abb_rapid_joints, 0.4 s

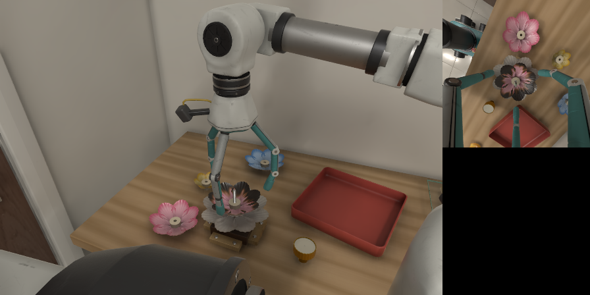R joints 101 29 -84 103 -85 97 -97, 473 -15 104, 0 0 -100, 99 -14 0, 114, tips 0 -64 199, 55 31 200, -55 32 199. Torso joints 257. Camera 20 -143 487, 81 27 -52, 29 -96 -4
MoveAbsJ [101.0,29.1,-84.2,103.2,-85.3,96.9,-97.2], vmax, fine, tool0;
g_MoveTo 114.2;
Set_thumb [0.0,-63.6,199.3];
Set_index [55.0,31.5,199.7];
Set_middle [-55.1,31.7,199.4];
Set_torso [257.1];

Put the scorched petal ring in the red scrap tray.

MoveAbsJ [99.1,29.2,-85.2,103.5,-87.0,95.5,-98.1], vmax, fine, tool0;
g_MoveTo 114.8;
Set_thumb [0.0,-63.2,199.3];
Set_index [54.9,31.7,199.7];
Set_middle [-55.0,32.0,199.3];
